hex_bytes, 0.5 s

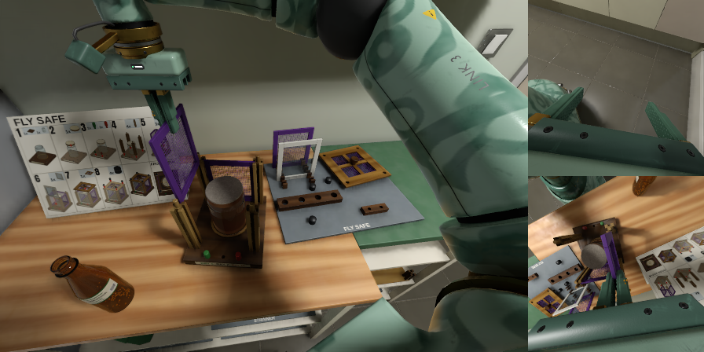R -177 194 335, 1 100 0, -100 1 5, 5. L -223 883 -388, 32 71 -63, -93 13 -34, 110. Base. Head -27 44. Camera 1350, 0 70 72, 100 0 0

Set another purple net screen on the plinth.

802805955800800800F10800800800800800800000800800800800800
